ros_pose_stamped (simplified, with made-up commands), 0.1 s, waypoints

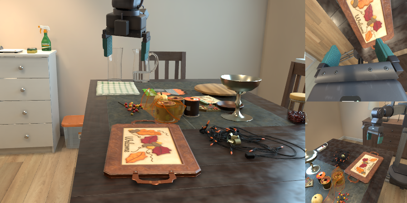R 626 -332 1042, 17 -1 -99, -40 -91 -6, 94. Camera -188 -254 1112, 95 -18 -24, -18 -98 2
pose: {position: {x: 0.6261, y: -0.3318, z: 1.0417}, orientation: {x: -0.975, y: 0.207, z: -0.085, w: 0.014}}
gripper: {position: 0.0940}

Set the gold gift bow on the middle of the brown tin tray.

pose: {position: {x: 0.6271, y: -0.3944, z: 1.0445}, orientation: {x: -0.949, y: 0.289, z: -0.126, w: 0.002}}
